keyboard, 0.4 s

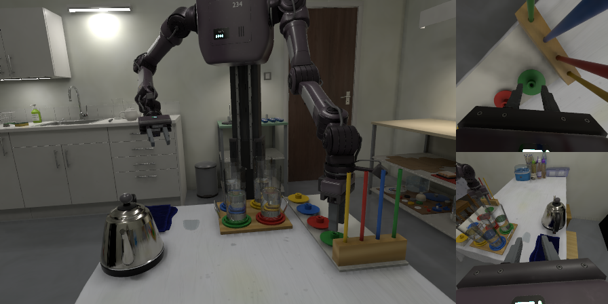R -237 156 902, 33 53 -78, -92 0 -39, 40. L 258 331 622, 0 100 0, -64 0 -77, 38. Base. Camera 395, -1 22 98, 100 4 0

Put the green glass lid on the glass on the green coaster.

L> a1 f7 w1
